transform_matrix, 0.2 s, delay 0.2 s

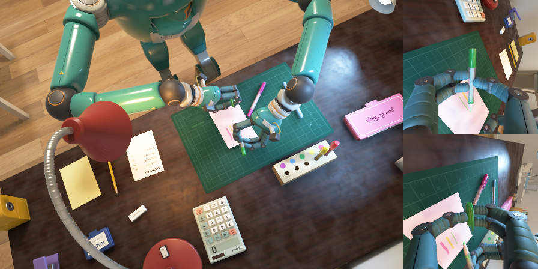R 512 53 799, 15 74 -66, 14 65 75, 5, tips 0 -13 128, 12 9 130, -12 10 130. L 648 4 805, 6 -76 -65, -49 -59 64, 4, tips 0 12 129, 12 -9 130, -12 -9 130. Base. Camera 889 -132 1619, -37 5 -93, 41 90 -11
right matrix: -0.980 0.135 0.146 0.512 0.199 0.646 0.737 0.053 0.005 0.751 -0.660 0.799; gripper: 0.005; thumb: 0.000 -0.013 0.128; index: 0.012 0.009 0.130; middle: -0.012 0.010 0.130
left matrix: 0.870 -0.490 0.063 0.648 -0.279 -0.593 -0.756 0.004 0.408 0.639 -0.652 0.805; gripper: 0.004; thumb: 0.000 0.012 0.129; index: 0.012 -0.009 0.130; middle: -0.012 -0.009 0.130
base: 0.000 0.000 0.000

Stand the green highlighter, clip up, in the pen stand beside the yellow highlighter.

right matrix: -0.980 0.139 0.142 0.512 0.198 0.645 0.738 0.052 0.011 0.751 -0.660 0.808; gripper: 0.000; thumb: 0.000 0.003 0.118; index: 0.012 -0.006 0.121; middle: -0.012 -0.005 0.122
left matrix: 0.972 -0.210 -0.105 0.617 -0.226 -0.712 -0.665 0.019 0.065 0.670 -0.740 0.805; gripper: 0.000; thumb: 0.000 -0.004 0.118; index: 0.012 0.005 0.121; middle: -0.012 0.005 0.122
